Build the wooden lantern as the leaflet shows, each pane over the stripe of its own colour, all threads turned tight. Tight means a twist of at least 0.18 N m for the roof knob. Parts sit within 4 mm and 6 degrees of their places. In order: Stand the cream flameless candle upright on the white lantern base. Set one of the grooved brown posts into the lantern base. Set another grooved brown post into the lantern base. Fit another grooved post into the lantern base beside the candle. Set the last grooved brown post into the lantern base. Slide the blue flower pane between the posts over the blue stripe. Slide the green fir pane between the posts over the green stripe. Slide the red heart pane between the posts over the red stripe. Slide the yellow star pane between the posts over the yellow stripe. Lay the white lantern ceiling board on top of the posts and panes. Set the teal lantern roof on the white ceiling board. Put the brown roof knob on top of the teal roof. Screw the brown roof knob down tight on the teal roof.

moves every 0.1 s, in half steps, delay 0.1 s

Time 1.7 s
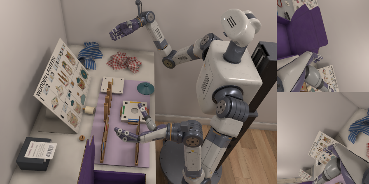C546 R489671524476488404411541517096t515488623i521606624m504606625r487607622l472604602e573733551 L503661372426486565564459565096t515512623i521394624m504394625r487393622l472396602e579737349

hold
R500496500 L500496500
R500488500e500488500 L500488500e500488500
R500476500e501474498 L500476500e502474501
R500462500e501462498 L500462500e503462502
R500452500e499454502 L500452500e497452498
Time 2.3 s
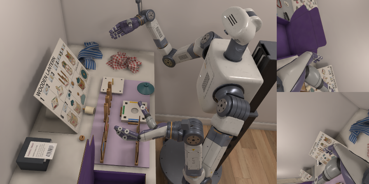C546 R489667524476488404411541517096t515488623i521606624m504606625r487607622l472604602e572730551 L503658372426486565564459565096t515512623i521394624m504394625r487393622l472396602e579735349

R500442500e494448505 L500442500e489444492
R500448500e495452504 L500448500e492448494
R500452500e499454502 L500452500e497454498
R500456500e500456500 L500458500e502458501
R500458500e501458498 L500458500e503458502
